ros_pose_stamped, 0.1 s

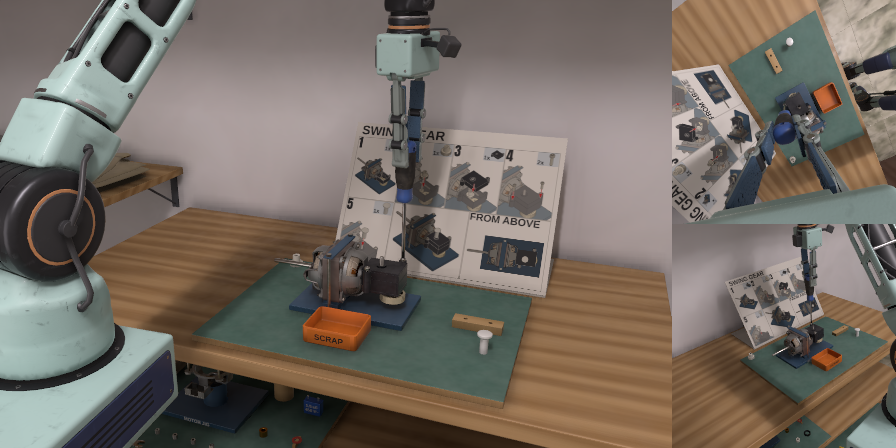R 565 -260 287, 0 -2 -100, -95 30 -1, 31. Base. Camera -453 -464 533, 90 29 -34, 30 -95 0
pose: {position: {x: 0.5646, y: -0.2599, z: 0.2868}, orientation: {x: 0.591, y: -0.807, z: 0.011, w: 0.006}}
gripper: {position: 0.0306}
base: {forward: 0.0000, left: 0.0000, turn_left: 0.000}

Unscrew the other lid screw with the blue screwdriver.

pose: {position: {x: 0.5655, y: -0.2604, z: 0.2828}, orientation: {x: 0.780, y: -0.626, z: 0.008, w: 0.004}}
gripper: {position: 0.0015}
base: {forward: -0.0001, left: 0.0001, turn_left: 0.000}
